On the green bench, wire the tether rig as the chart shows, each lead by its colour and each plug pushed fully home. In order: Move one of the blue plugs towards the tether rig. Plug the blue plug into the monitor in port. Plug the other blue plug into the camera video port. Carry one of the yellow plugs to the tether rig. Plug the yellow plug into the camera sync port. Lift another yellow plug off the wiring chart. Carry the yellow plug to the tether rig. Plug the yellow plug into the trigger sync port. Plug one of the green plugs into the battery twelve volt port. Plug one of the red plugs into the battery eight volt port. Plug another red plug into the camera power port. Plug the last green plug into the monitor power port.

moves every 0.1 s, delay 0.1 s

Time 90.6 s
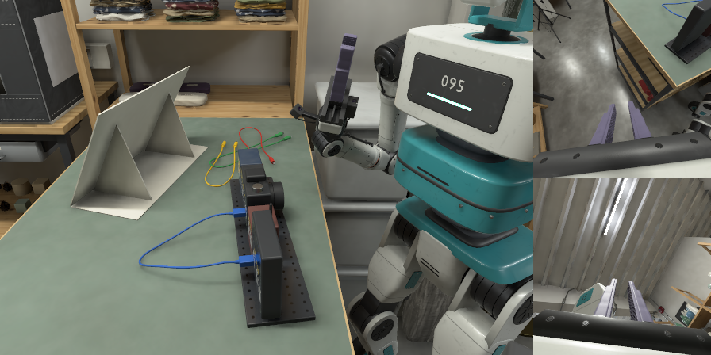C531 R538536434501408461474537411026e591630502 L534617292453586517533499594029e636575301

hold
hold
B500500497
B500500489
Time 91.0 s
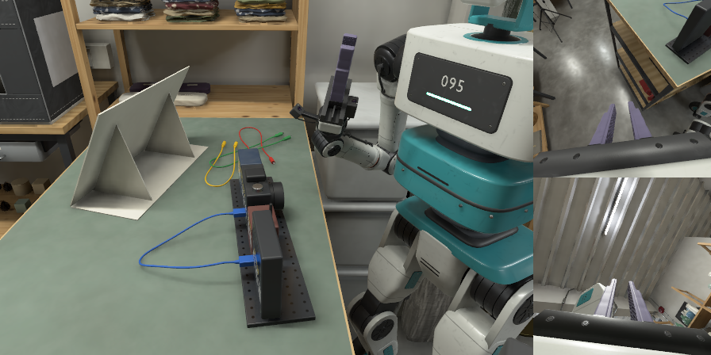C531 R538536434501408461474537411026e591630502 L534617292453587516532500595029e637575301

B500500478
R500500501 L499500501 B500500466
B500500456
L499500501 B500500447
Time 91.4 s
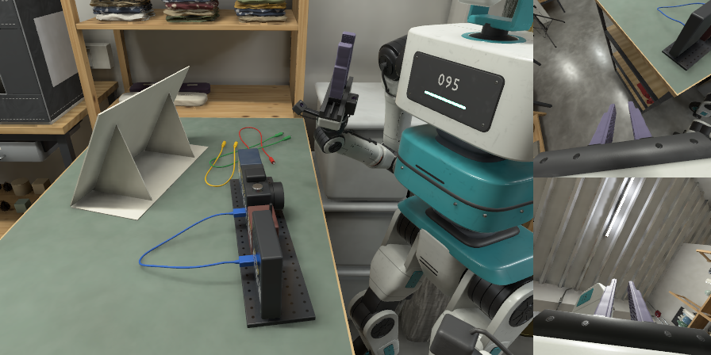C531 R538536440498408461467537413026e595630504 L523617299454587520540500592029e628575300

L499500501 B500500439
R500500501500501500500 B500500432
B500500427
L499500500 B500500424
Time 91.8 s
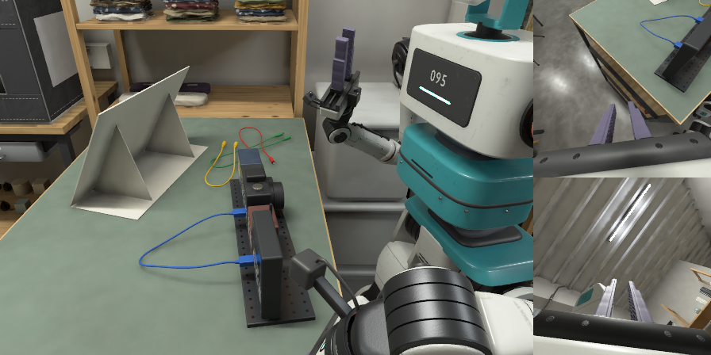C531 R540536456490408462450538422026e608630507 L498617320459587529557500582029e603575301

B500500423
B500500424
B500500426
B500500430
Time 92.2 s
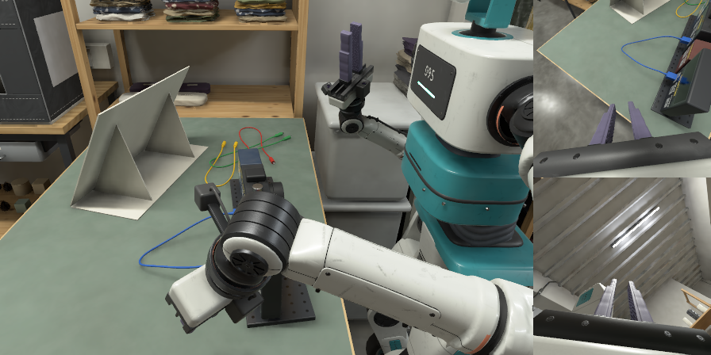C531 R547536473482408465433538436026e625630507 L474617351467587537574500567029e571575308

L501500500 B500500436
B500500444
B500500452
L500500499 B500500462
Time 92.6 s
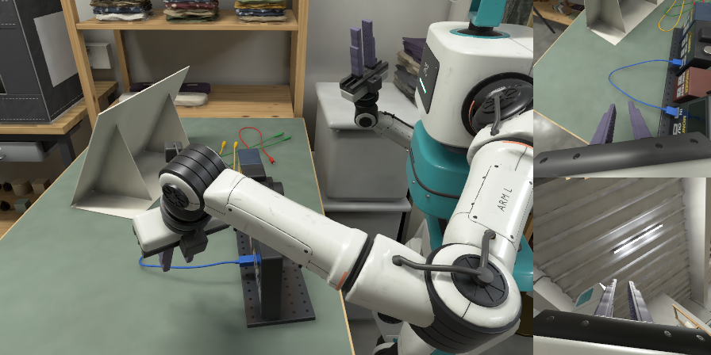C531 R555536485476408469423538449026e638630504 L461617379474587543585500552029e547575319

R499500499 B500500473
L500500499 B500500485
R500500499500499500500 L500500498
B500500499
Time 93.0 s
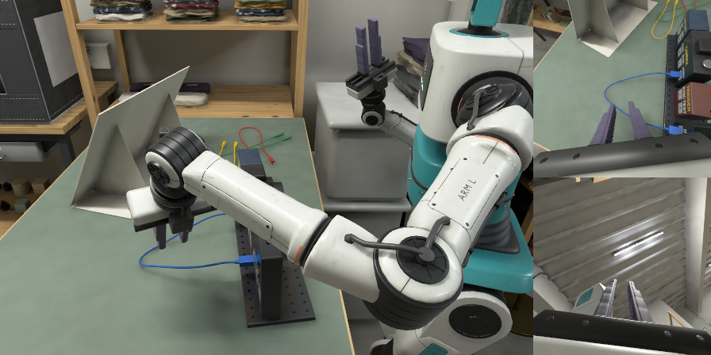C531 R558536489473408471419538455026e644630501 L457617390477587544589500546029e537575325

R500500500 B500500499
B500500497
B500500496
B500500495
